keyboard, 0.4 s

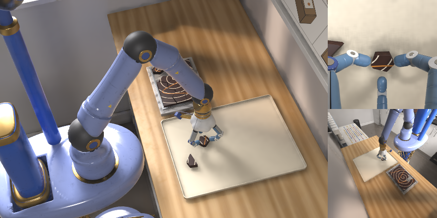R 25 1560 1141, 0 100 0, 70 0 71, 43, tips 0 -30 132, 26 15 132, -26 14 133. Base. Camera 2428, -6 77 64, 100 8 0

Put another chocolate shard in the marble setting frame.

> d1 f10 x1
